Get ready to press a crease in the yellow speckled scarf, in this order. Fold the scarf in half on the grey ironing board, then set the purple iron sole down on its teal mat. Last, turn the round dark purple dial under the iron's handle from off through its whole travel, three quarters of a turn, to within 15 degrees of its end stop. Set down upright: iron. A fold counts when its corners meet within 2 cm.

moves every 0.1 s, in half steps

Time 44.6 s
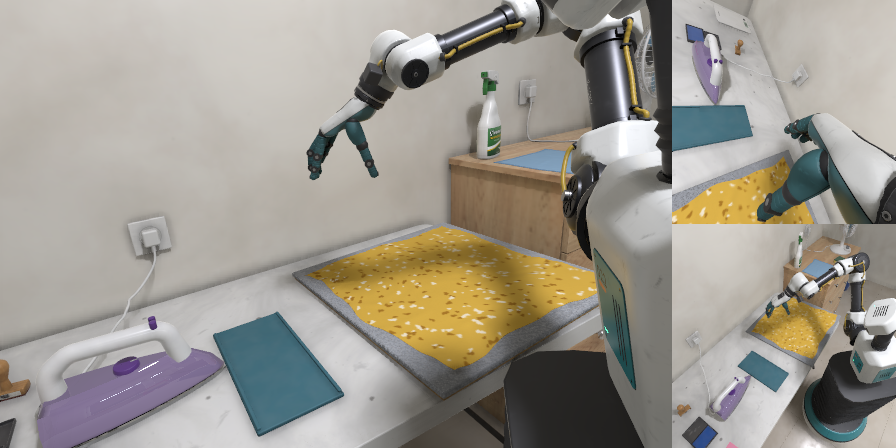C519 R495539440500600500404500528096t515488623i521606624m504606625r487607622l472604602e599478423

R500496496
Rm500498500
Ri498500500m500481499r500489501l500498501
Ri496500500m500456485r500458494l502476507
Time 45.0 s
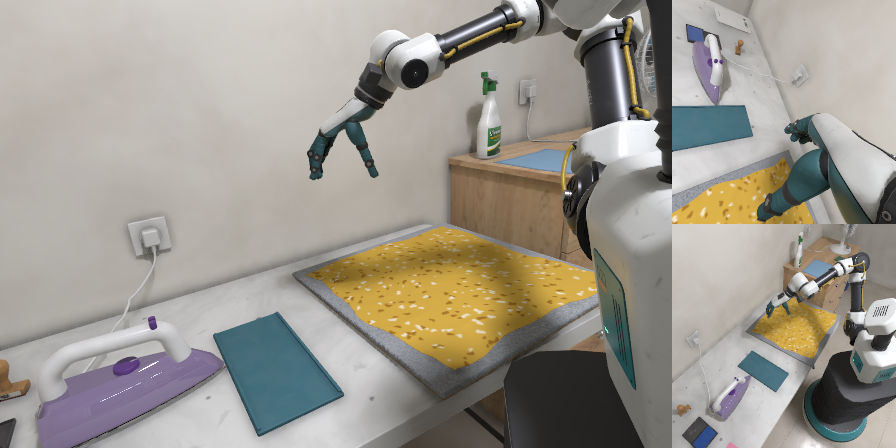C519 R495539440500600500404500528096t515488623i520606624m504593625r487598622l472602604e599477423

R502496498i495500500m502446462r502437467l506446496
Rm502461457r503451448l507440468
Ri498500500m502484470l505463455
Rl501490466
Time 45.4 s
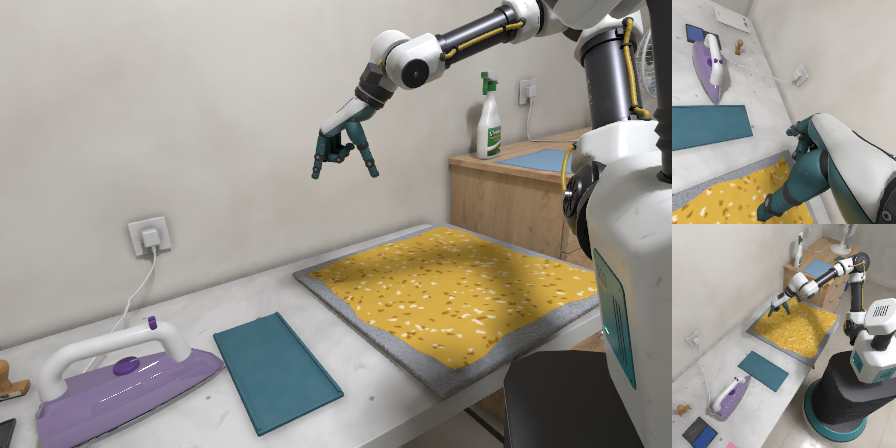C519 R496539440500600500404500528071t515488623i516605624m506544579r490540572l479537569e599478424

Rm500499494
Rm500500496r500500498l500502495
R500498498m500500497r500501496l501501497
Rr500501496e500502516
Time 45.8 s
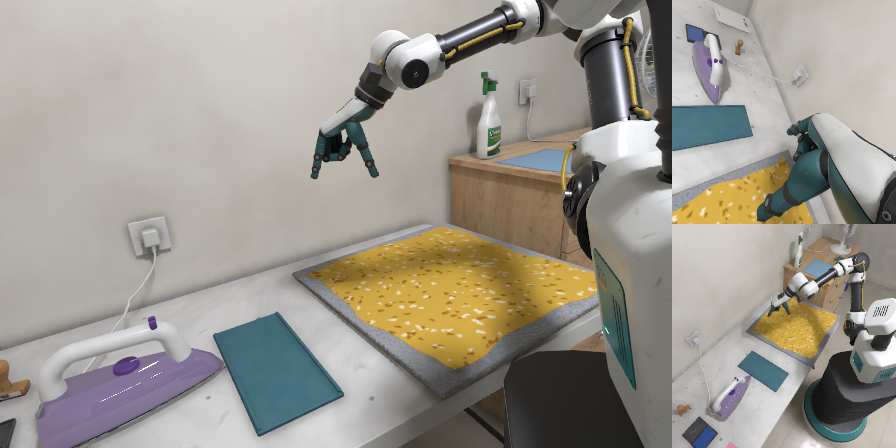C519 R495539440500600500404500528072t515488623i515606624m506544575r490540568l479539560e599478424

Rr500500498l500500499e502498524
R500496496r500500499e503494532
R500500496e500494538
Re500492542
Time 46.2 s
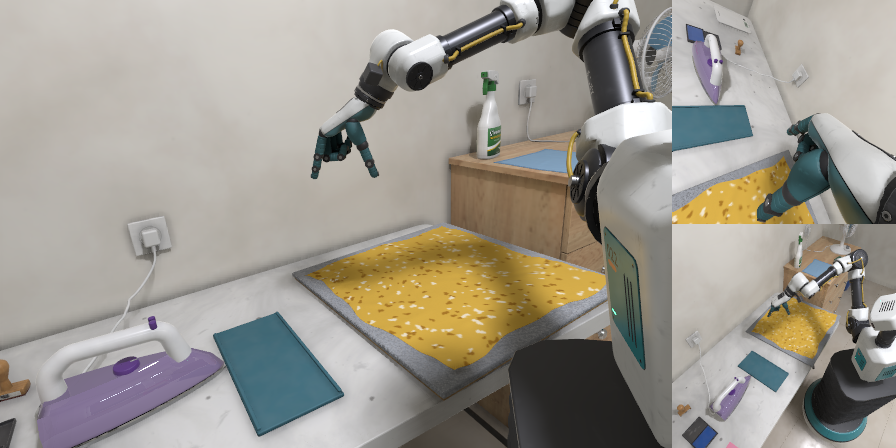C519 R496539440500600500404500528072t515488623i515606624m506544574r490540566l479539560e599476428

Re500494542
R500498496e500494538
R500498496e501496534
R500496498e501498528
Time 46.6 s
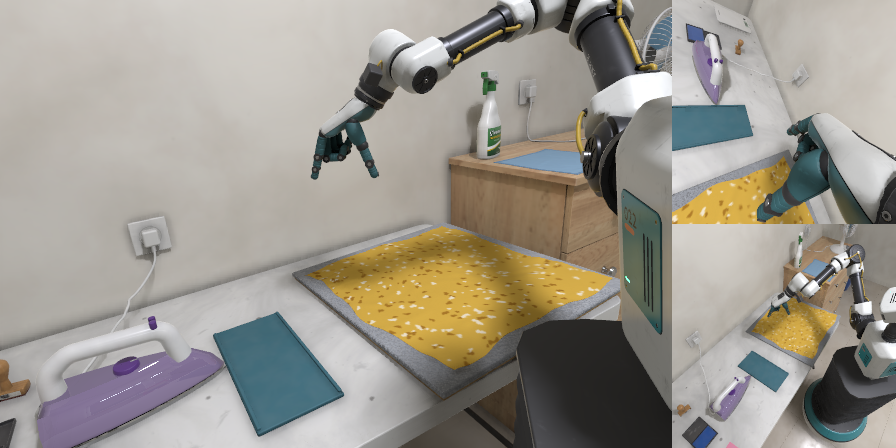C519 R496539440500600500404500528072t515488623i515606624m506544574r490540566l479539560e599473434

R500494498e502500520
Re503504514
hold
hold
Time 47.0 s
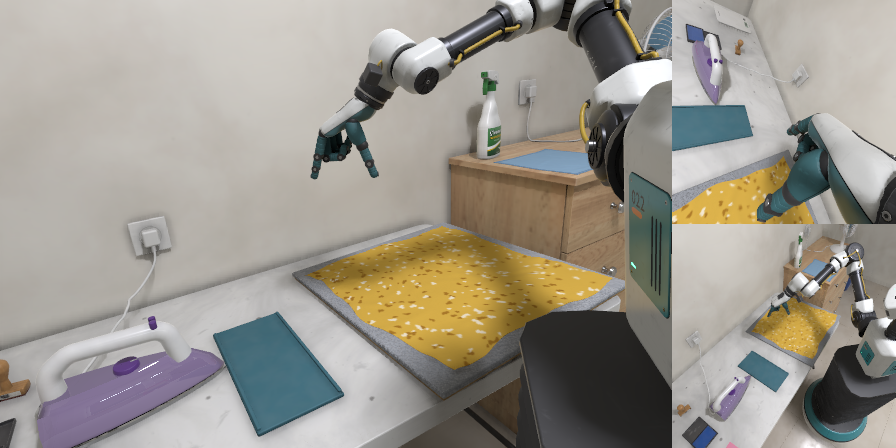C519 R495539440500600500404500527072t515488623i515606624m506544574r490540566l479539560e599472436

hold
hold
R509502513500506496500t500505501i500495501
R519512532501514490500t500512501i500489501
R529524553500524484500t500514501i500487501
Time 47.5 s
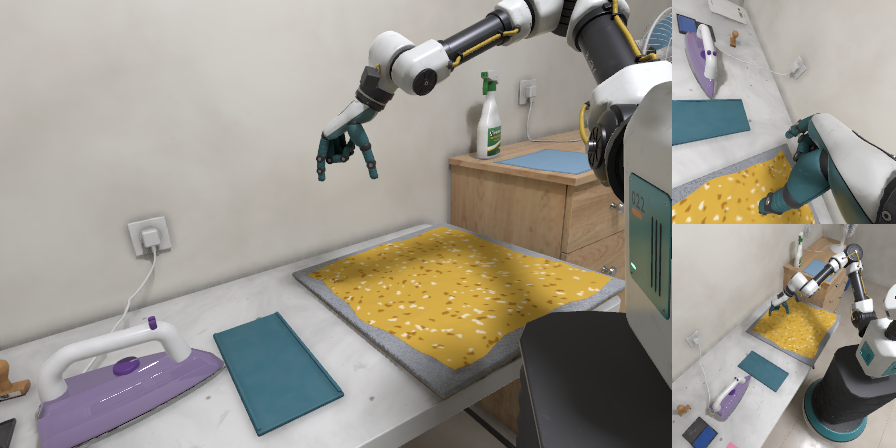C519 R497540443503600500405503531063t515494624i515599625m506544574r490540566l479539560e599474438

R538530568498530480500t500513500i500486500
R545534575498532478500t500512500i500487500
R549534577496534478500t500513500i500487500
R551532577496536478500t500513500i500487500
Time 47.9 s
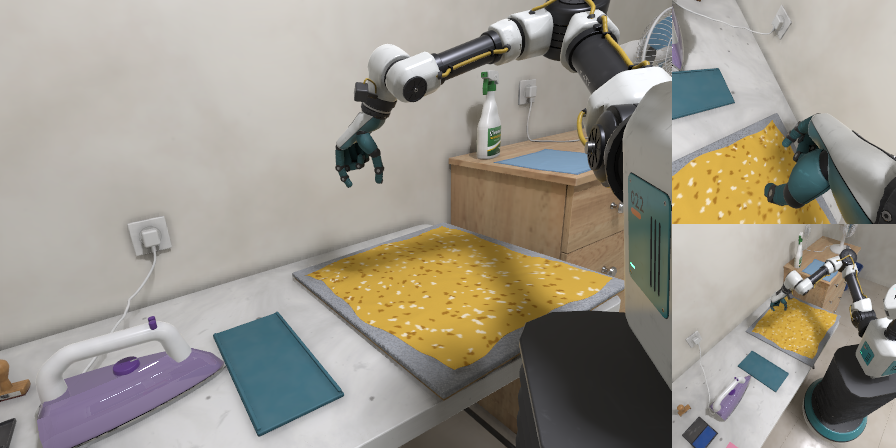C519 R506548459517598495416517552034t515513624i515579625m506544574r490540566l479539560e600484444

R555530580496538480500t500511500i500490500
R554528582498538482500t500508500i500496500
R554528584497538486500t500501500i500497500
R556526586497540488500i499500500
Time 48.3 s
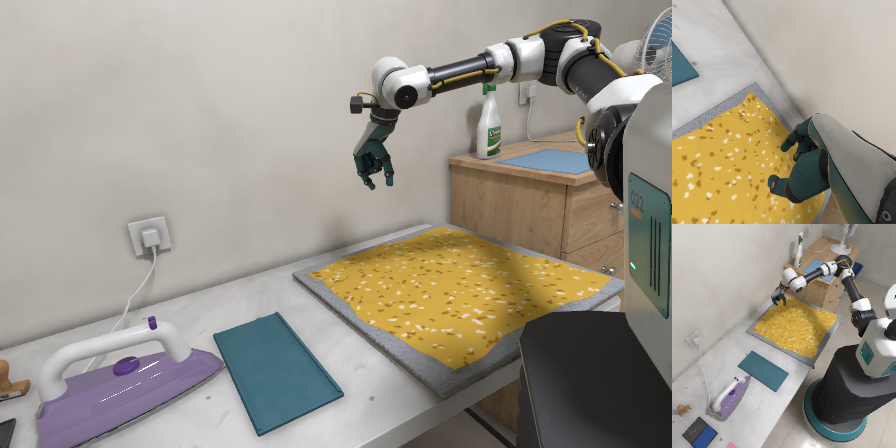C519 R516554475526596486434528570022t515521624i516572625m506544574r490540566l479539560e601495449

R556524584497542490500t500504499i500494499m500500499r500500499l500500499
R556522586499542492500t500501500i499500500m501500500r499500500l501500500
R556524584500542496500t500506499i500494499m500500499r500500499l500500499
R556524584500542498500t500499500i500501500m500500501r500500501l500500501
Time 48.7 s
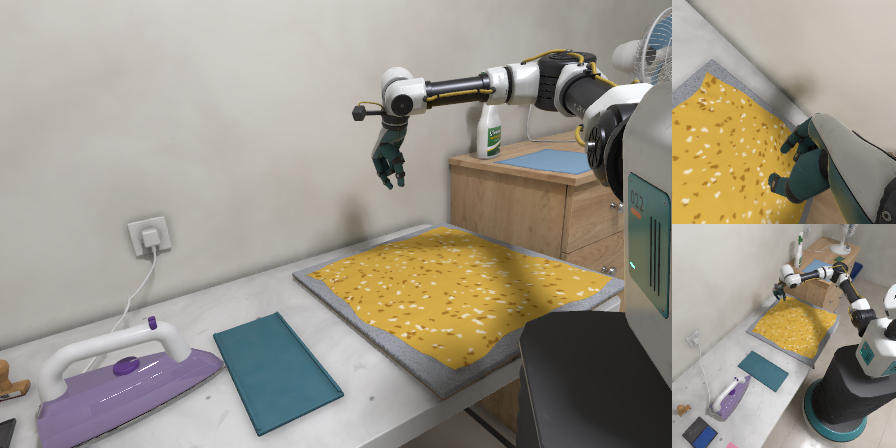C519 R525559489525594478455531583019t515523624i515570625m507544574r490540566l479539559e603507452

R556526582502542500500t500499500
R556524584504542502500i500503501
R555528580504542504500
R555530580505540507500r500500499l500500499e496582502
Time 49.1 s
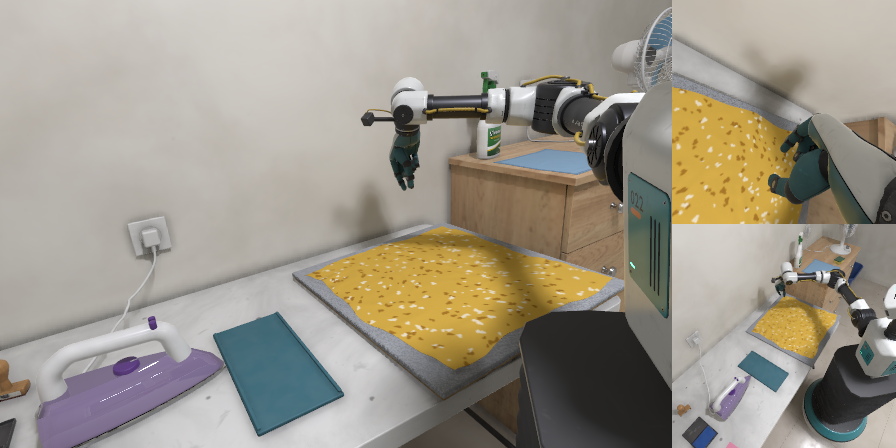C519 R536565508515595472482530594020t515522624i515572626m506543574r490540567l478539560e603519454

R553534577507540509500e490590501
R549542575509540511500e490582503
R551542575511540509500e498532496
R555546574515538509500e502510500
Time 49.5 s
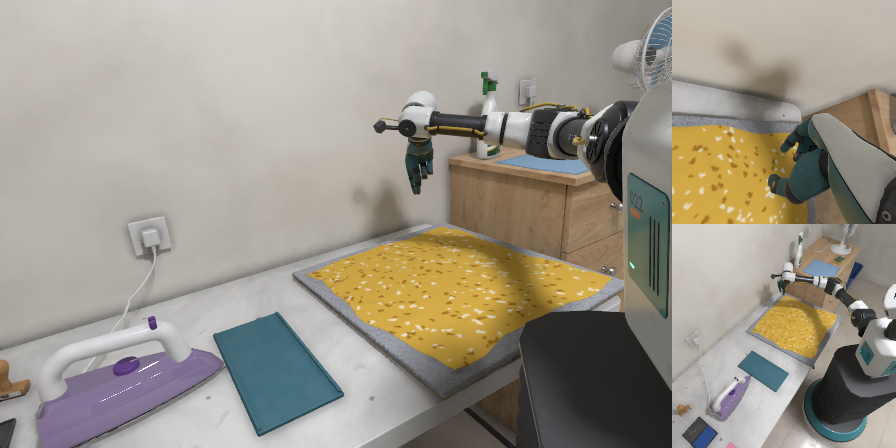C519 R545574523502597475506525597020t515522624i515572626m506543574r490540566l478539559e602532454

R559548574517538510500e502518498
R563554574519538510500e492548495
R562564570519536508500e479576490
R556568562522532506500e475578490
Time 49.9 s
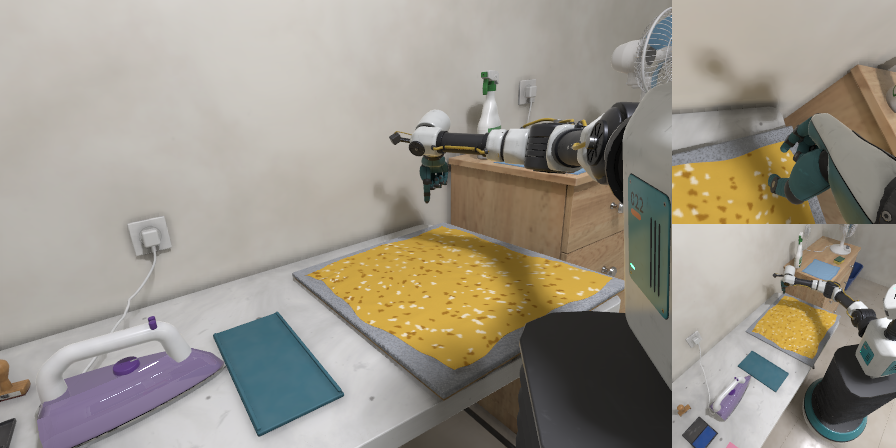C519 R556586539491599487528515595020t515522624i515572626m506543574r490540566l478539559e601539453

R555570554522530504500e471572487
R548564541520526502500
R541558530518520500500
R530546519514514497500
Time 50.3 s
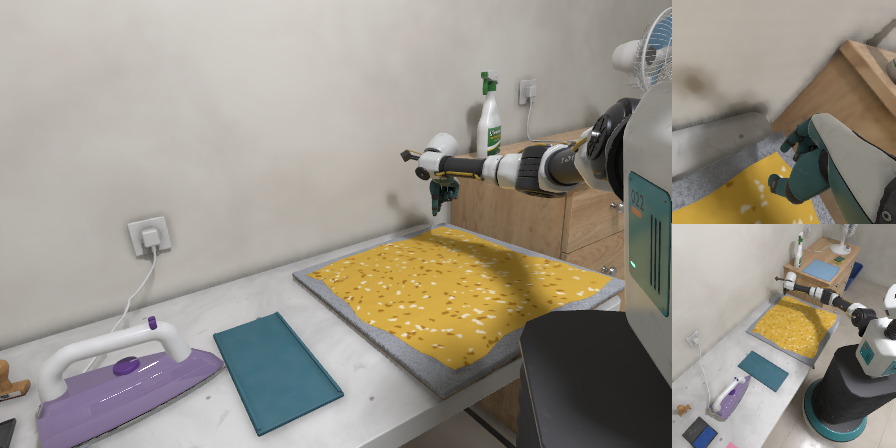C519 R564598548489599500542505590020t515522624i515572626m506543574r490540566l478539559e596550451

R523536510510510497500
R512518503
R506506499504502500500
hold
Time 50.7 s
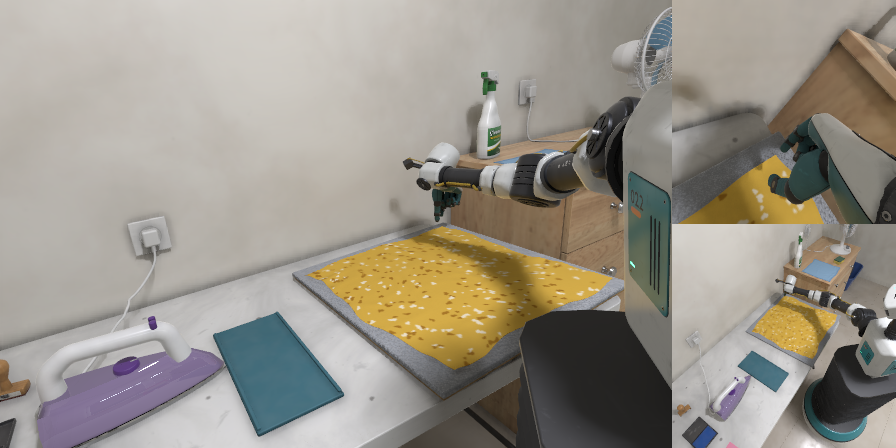C519 R566603550489599503546502589020t515522624i515572626m506543574r490540566l478539559e593554450

hold
hold
hold
R503512488497500506500
R504528482497502512500
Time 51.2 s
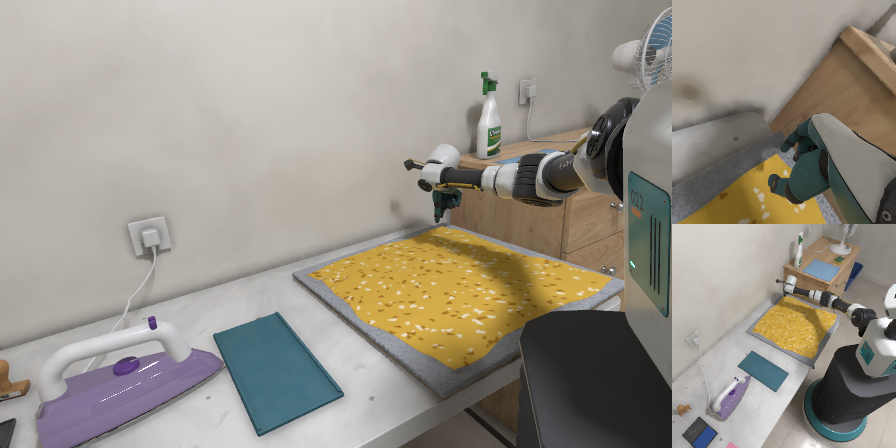C519 R566605549487599503546503589020t515522624i515572626m506543574r490540566l478539559e594554450

R506534482497502512500
R505528486497502510500
R503522490
R501518490
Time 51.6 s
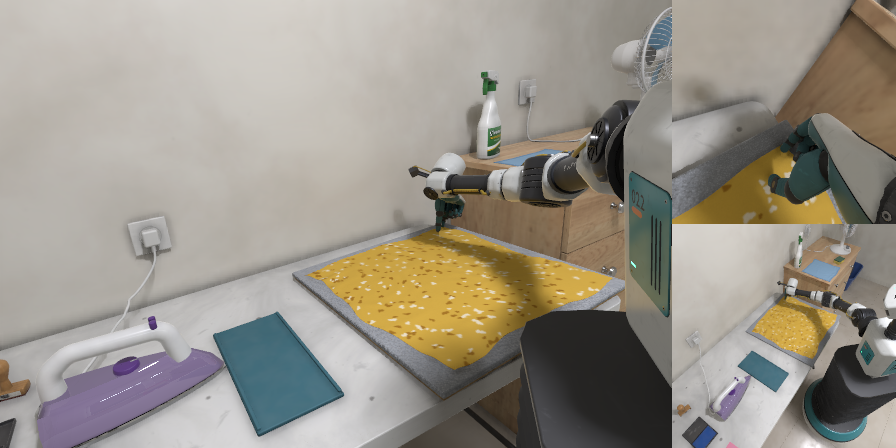C519 R566611547482598501546508588020t515522624i515572626m506543574r490540566l478539559e597555449

R501508494
hold
hold
hold
hold
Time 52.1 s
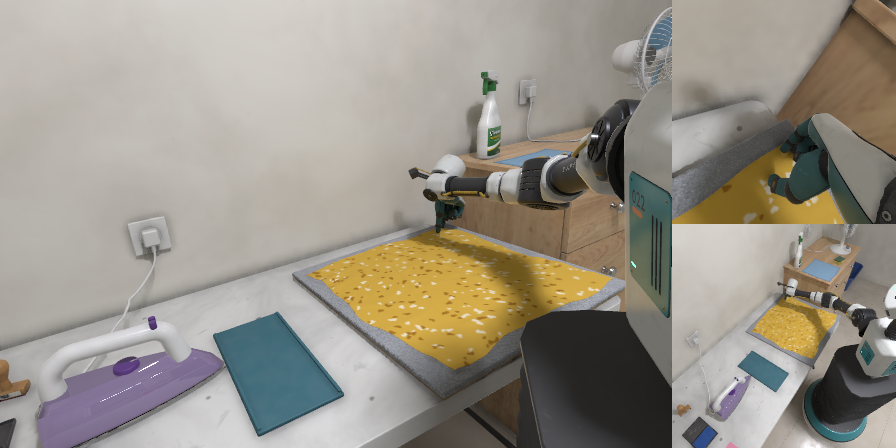C519 R566611548482598501546507588020t515522624i515571625m506543574r490540566l478539559e596556449

R501498492500500502500
R497496488
R496496482
R494496477
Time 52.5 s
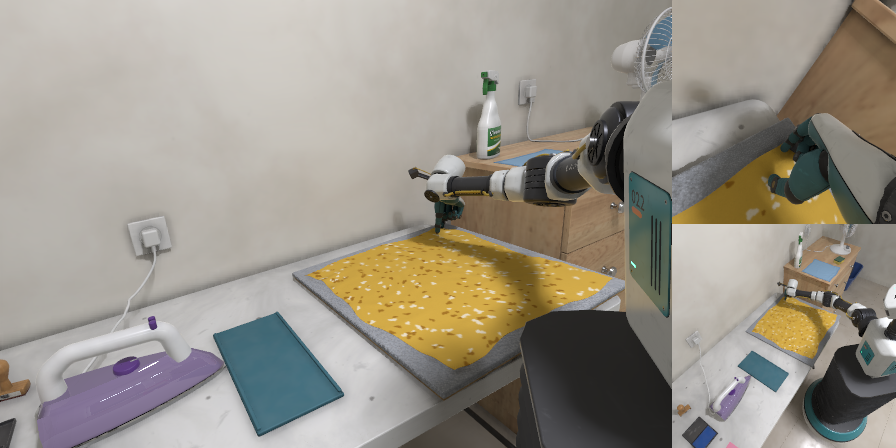C519 R565611546481598502546507588021t515522624i515573626m506544574r490540566l478539559e599555449

R492498475i500498499
R490496475
R492496477
R496496482
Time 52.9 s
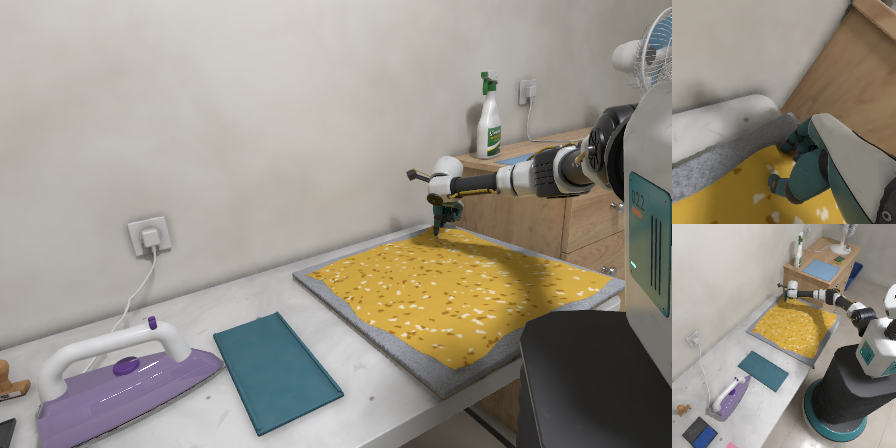C519 R564612543481598502546507588020t515522624i515571625m506544574r490540566l478539559e604551449

hold
hold
hold
R504496498t500503500i500497500
Rt500506499i500496499m500500499
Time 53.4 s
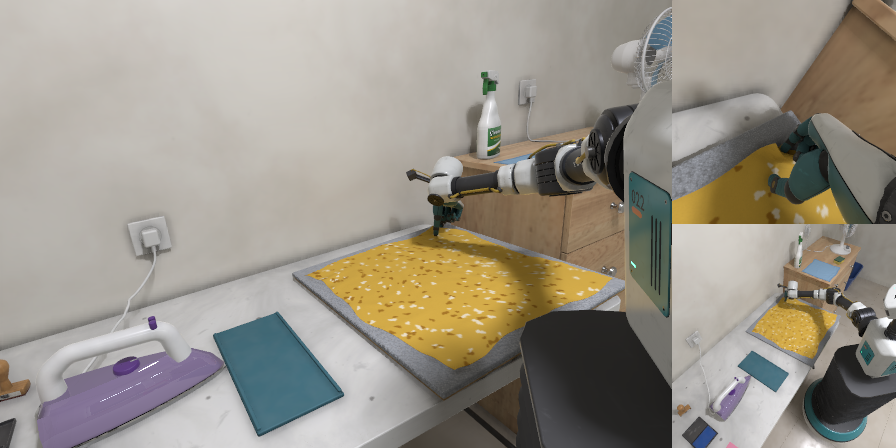C519 R563612542481598501546508588019t515523624i515571625m506544574r490540566l478539559e604550449

R504496498498498502500t500503500i500498500m499500500
R504496498t500503501i500498501m499500500
R504496500t500502501m500500501
R504498500498500500500t500503500i500493500
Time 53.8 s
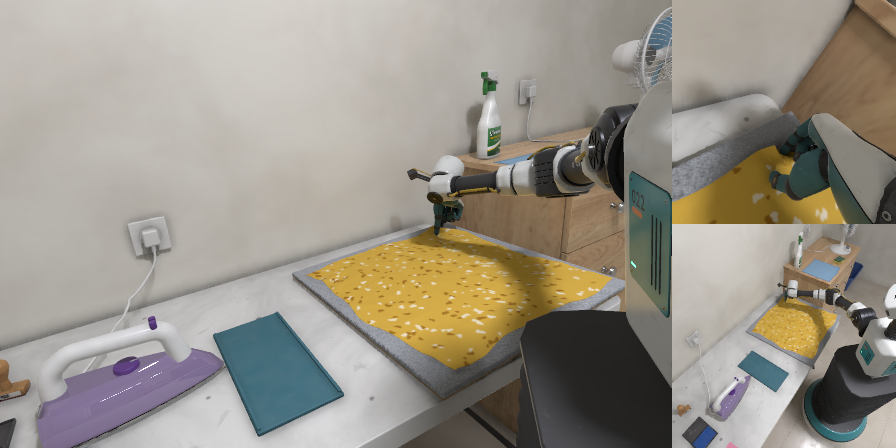C519 R564612543481598500545509589013t515527625i515567625m506543574r490540566l478539559e603551449

R504498500t500505500i500496500
R504498500498500502500t500505500i500496500
R504498498t500504500i500496500
R504498498t500505500i500496500
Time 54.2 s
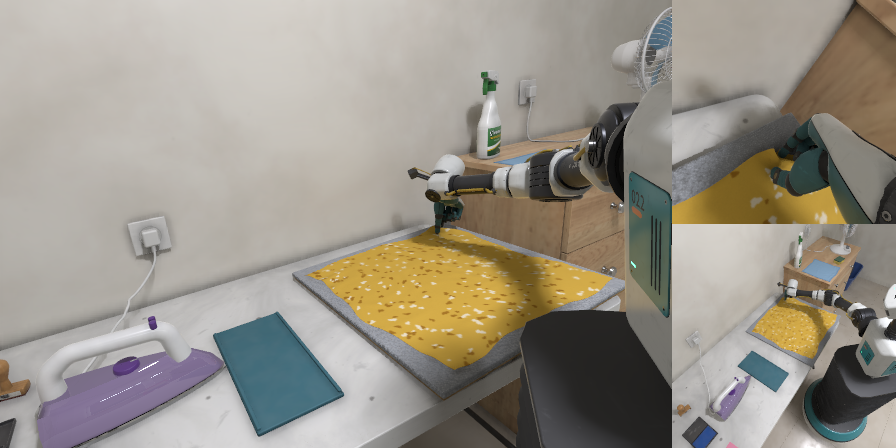C519 R564612544480598499545510589005t515532625i516561625m506543575r490540566l478539559e601553449

R504498498t499505500i500496500
R504498498t500505500i501496500
Rt500505500i501496500
Rt500505500i500495500
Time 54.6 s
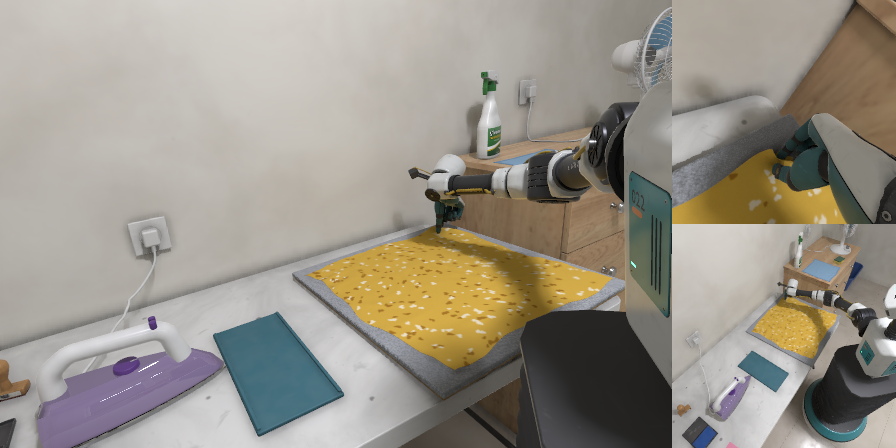C519 R565612545480598499545510589000t515538625i516557625m506543575r490540566l478539559e600554449

Rt500505500i500495500
Rt500506500i501495500
Rt500507499i501494499
Rt500508499i501492498
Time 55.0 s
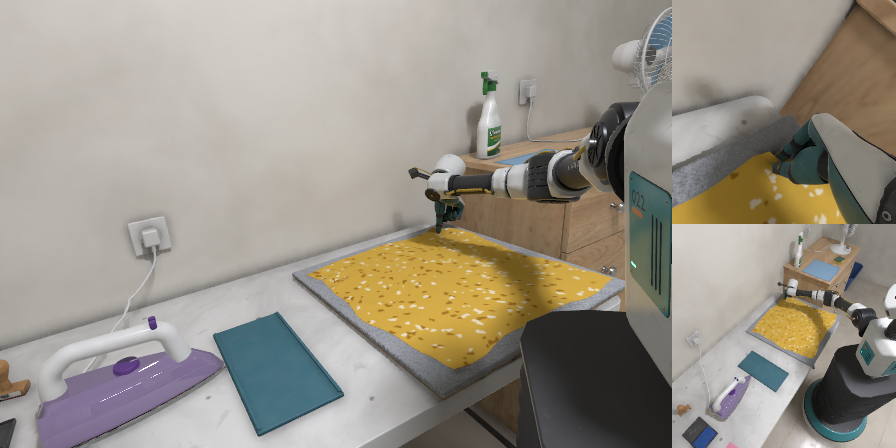C519 R565612545480598499545510589000t515540626i516555627m506543575r490540566l478539559e600554449

Rt501511496i502489496m500500499
Rt502524491i504476490m500500497r500501498l501500498
Rt504536484i507466483r500500497
Rt504538483i507464481m500500497r500500497l501501497
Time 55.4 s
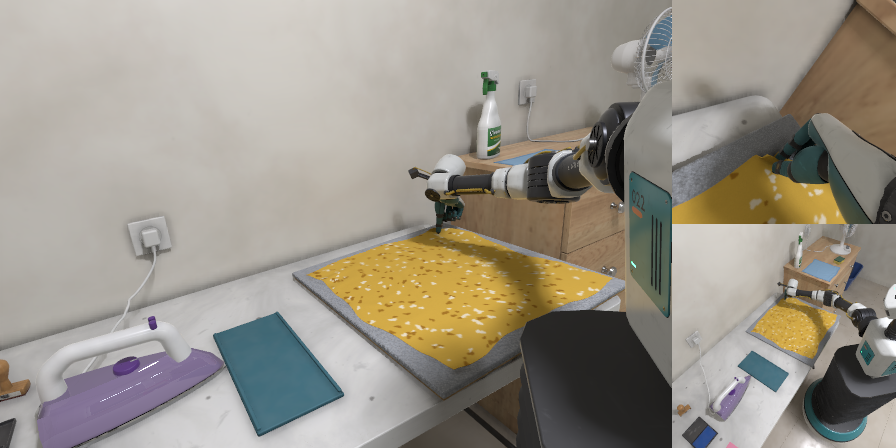C519 R565612545480598499545510589000t515540626i517554626m506544573r490541565l479539558e600554449

Rt504538482m500500497r500500497
Rm500500497r500500497l500500498
Rm500500497r500500497l500500498
Rm500500497
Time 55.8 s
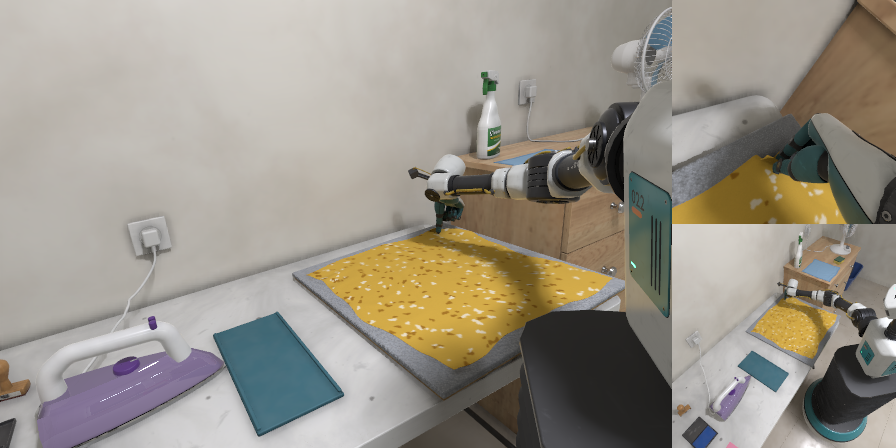C519 R565612545480598499545510589000t515540626i516554626m506544569r490540560l479540555e600554449

R503496494498500502500t503533485i506469484m500500499
R503494492492498503500t502521492i504481492m500500503r500500502l500500502
R501494490489500505500t500499498i500501499m500500506l500500503
R499494490491504507500t500495498i499506500m500500506r500501504l500500503
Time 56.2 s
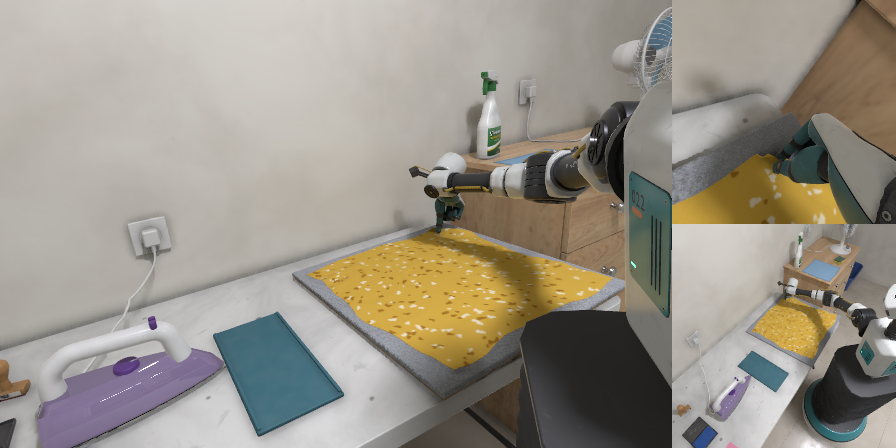C519 R565611544478597495545515588000t515540626i516555626m506543571r490540561l478540556e599553449

R499494488495510508500t500490498i499509499r500500504l500500503
R499494488497518508500t500492499i499507499r500500503
R497494490499526506500t500492500i499510498r500500502
R497494490501530506500t500498500i499507499l500499501
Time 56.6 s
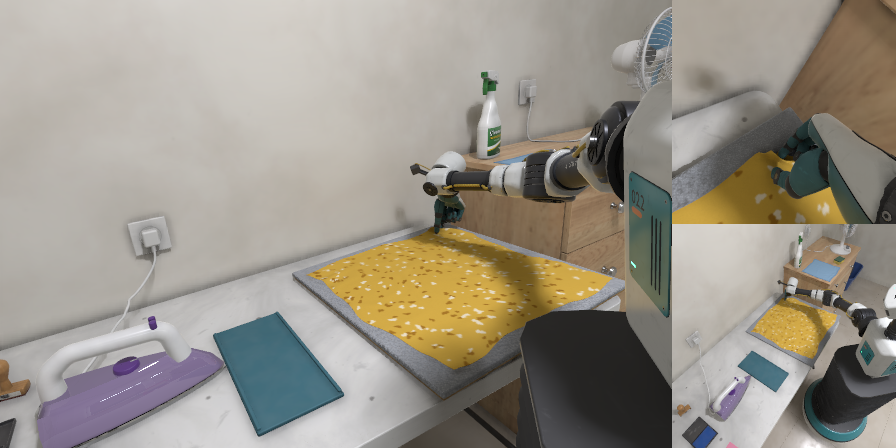C519 R564611543474596494551519584006t515532624i515561625m506544574r490540565l478540559e598553449

R495494489504532504500t500495500i499508500
R495494487508534503500t500495500i500503501l501499501
R491496489510536501500t500495500i500503501
R493496491510534501500i500501501
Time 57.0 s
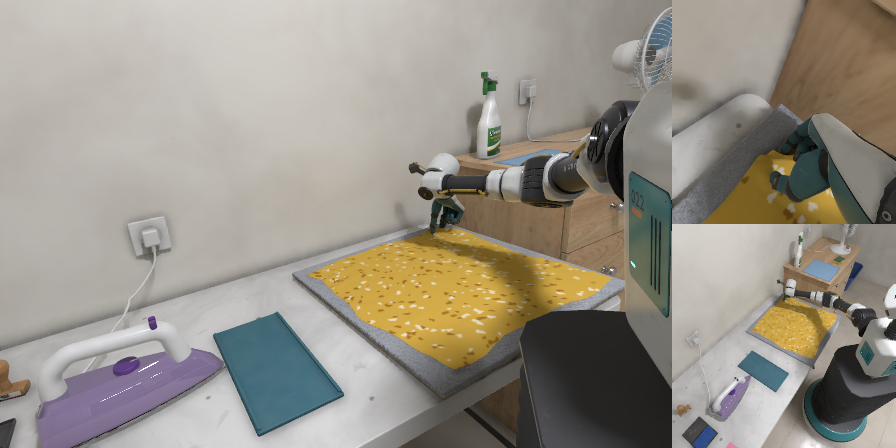C519 R562611543471596503568518571015t515526624i515570625m506544574r490540566l479539560e597556449

R495496493506530501500t500498501i500501501
R497496494504526502500
R499498494502518502500
R501498494502508500500i500499500
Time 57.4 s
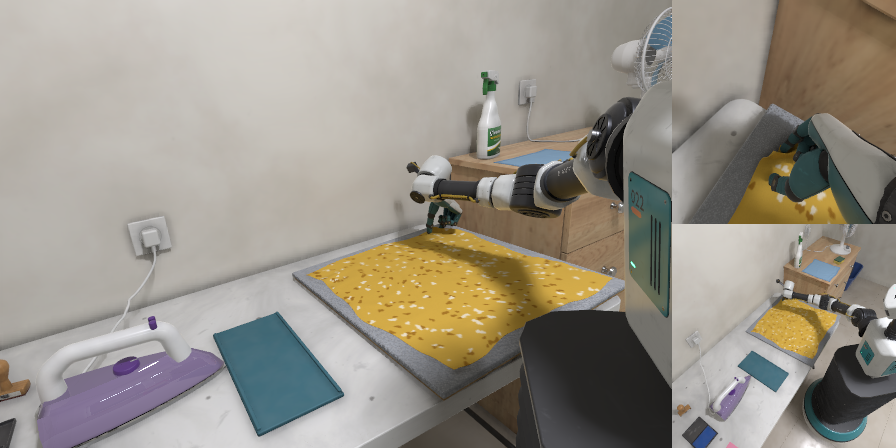C519 R561611543471595513581516557019t515523625i515571626m506544574r490540566l479539560e592559448

Ri500498500
hold
hold
R499500494505502492500
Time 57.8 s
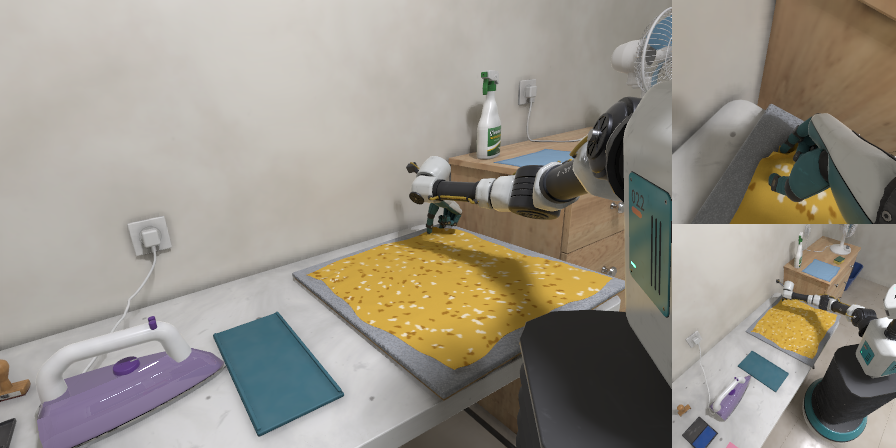C519 R561611543472595514581515556018t515523625i515570626m506543574r490540566l479539560e592560447

R495500493509506485500t501503499i500497499
R493502493512508479500t500502500
R493500493512506479500
R497498494509504485500t500507499i500493499m500500499r500500499l500500499
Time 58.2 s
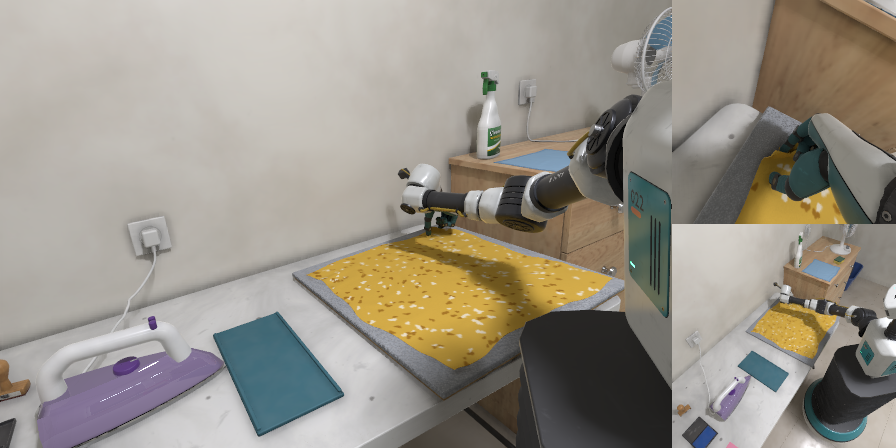C519 R560612542484596521585502553015t515525625i515568625m506543574r490540566l479539560e585564445

R502496496t500505500i499497501m500500501r499500500
R508498499t500504500i499497501
R510496499t500504499i500497499m500500501
R510496499t502517495i503484495m500500497r500500498l500501498
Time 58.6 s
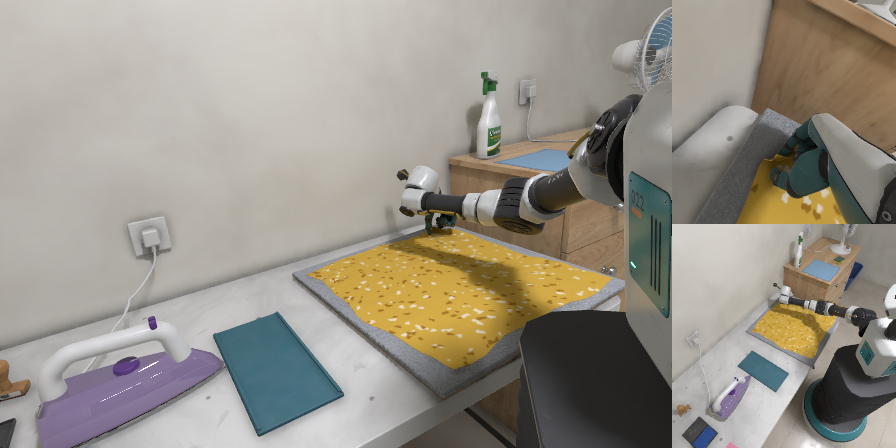C519 R561612543487596524585499553006t515532624i515562625m506543575r490540566l479539559e584565445

R508496501t503526490i505476490r500500497l501500497
Rt503525490i505477490m500500497l501500497
R502494496t501513495i500488495m500500497r500500497l501501498
Rt500505499i498495499m500500497r500500497l501500498
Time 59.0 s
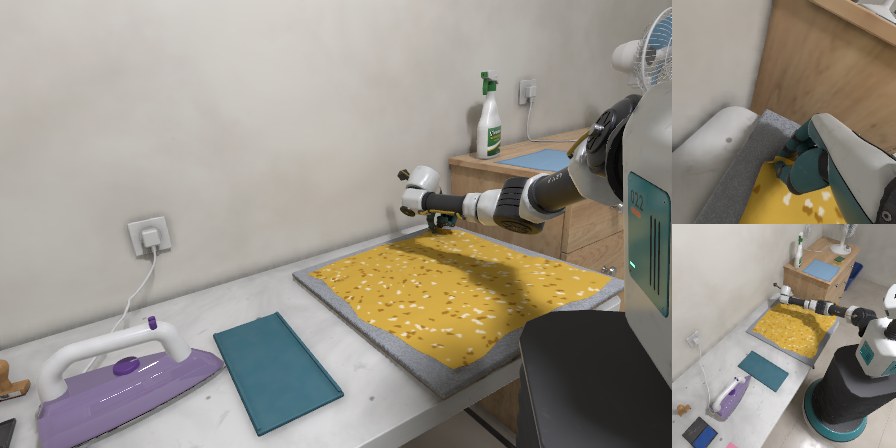C519 R562612543487596524585499553000t514541621i517554623m506544570r490540562l479540556e584565445

Rt501502500i500497500m500500497l500500498
Rt501501501i500498500m500500497r500501497l500500498
Rt501500501i500499500m500500497l500501498
Ri500501500
R503492494t501500500r500501500l500501500
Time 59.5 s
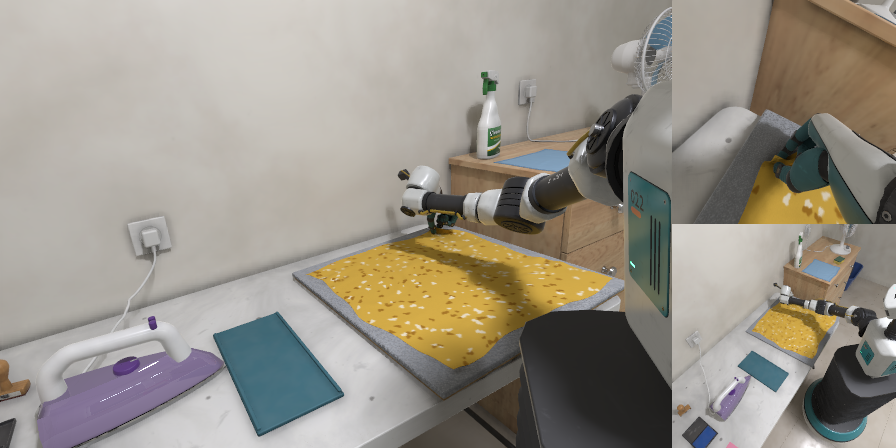C519 R562612543487596524585499553000t515539623i516555624m507544566r490541558l479540553e584565445

R503490492m500500501r500501501l500500501
hold
R505494492t500499501i499501501m500500502r500500502l501499502
Rt500498501m500500502r500499502
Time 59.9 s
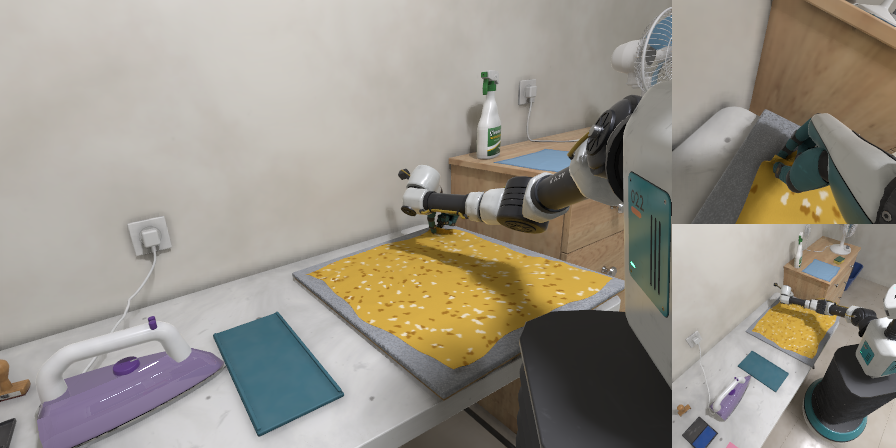C519 R562611542487596524585499553000t515539624i516556625m507544568r490542560l479540555e586565445

Ri500501501m500500503r500499502l501500502
Rt500495501i499504501m500500505r500499505l500499504
Rt500499500i500500501m500500505l500499504
R502494496i500499500m500500502r500500502l500500502
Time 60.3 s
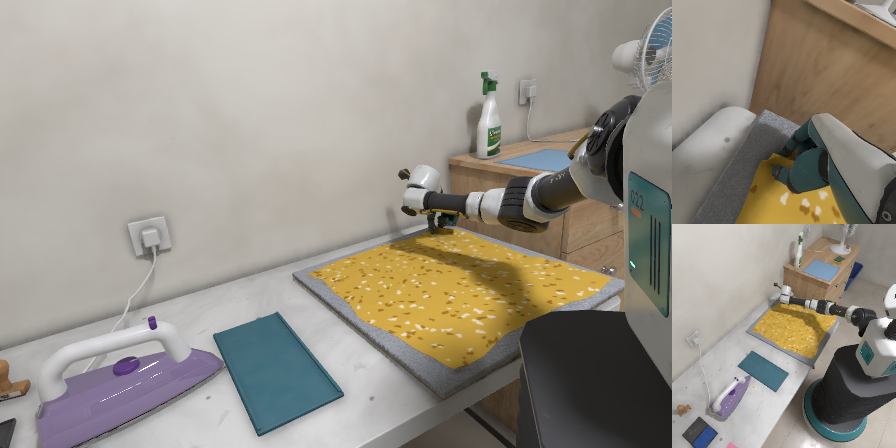C519 R562611542487596524585499553000t515536624i516558626m507543573r490540565l479539559e586565445

R502492496t500504500i501495500m499500502r500500501l500500501
Rt500504500i501494499
R502492496t500504500i501494499m500500501
Rt500504500i500495499
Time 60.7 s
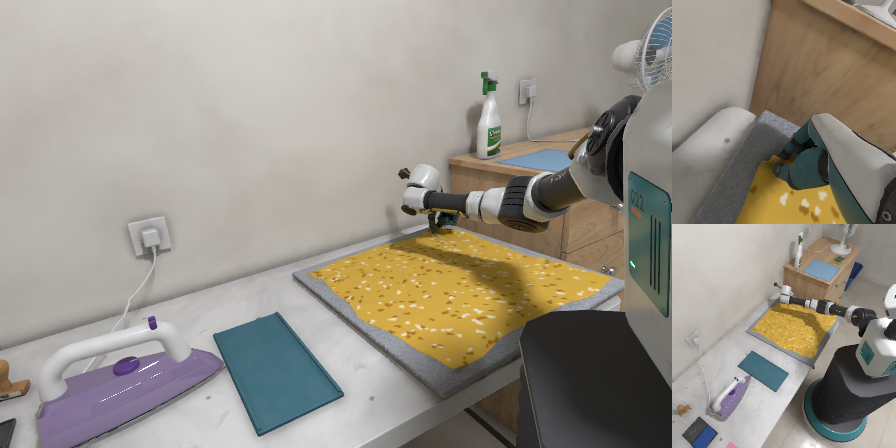C519 R562611543487596524585499553000t515539625i517554626m506543574r490540566l479539559e586565445

Rt500505500
Rt500506500i501494499
Rt500507499
Rt501506498
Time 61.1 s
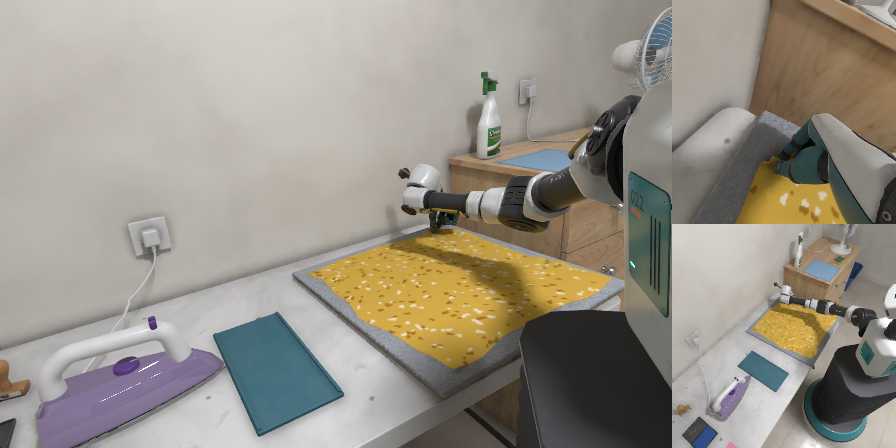C519 R562611543487596524585499553000t515540626i516555626m506543574r490540566l479539559e586565445

Rt502518493i503481493m500500498r500500498l500501499
R502496496t503529486i505470486m500500497r500500497l501500497
Rt504535483i507467482m500500497r500500497l501501497
Rm500500497r500500497
Rm500500497r500500497l501500498
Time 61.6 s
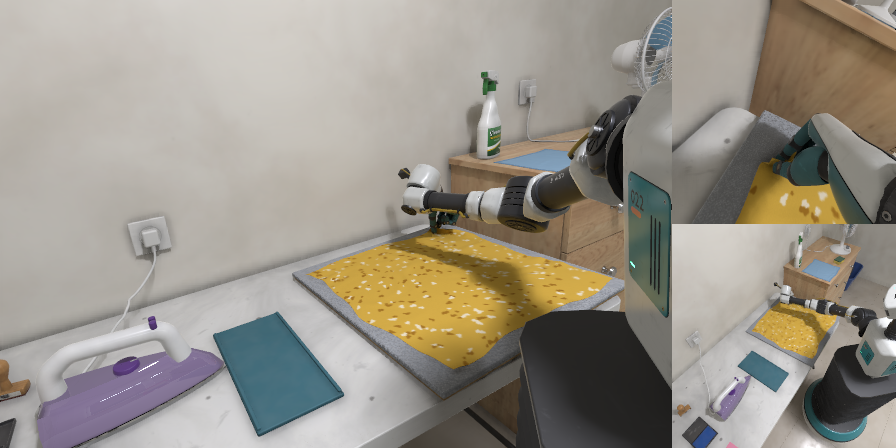C519 R562611543487596524585499553000t515540625i517553626m506543571r490540562l479540556e586565445

Rm500500497r500500497l500500498
Rm500500497r500500497l500500498
Rm500500497r500501497l500500498
Rm500500497l500501498
